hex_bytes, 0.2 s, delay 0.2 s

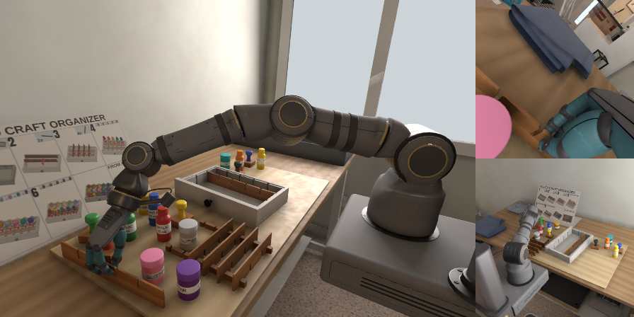R -229 377 429, 0 100 0, -51 0 -86, 0, tips 13 33 104, 18 44 104, 2 46 105. Base. Camera 421, 1 32 95, 100 -4 0

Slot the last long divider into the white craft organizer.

7FB7FA726800800800FFF800800800800800800800800800800800800
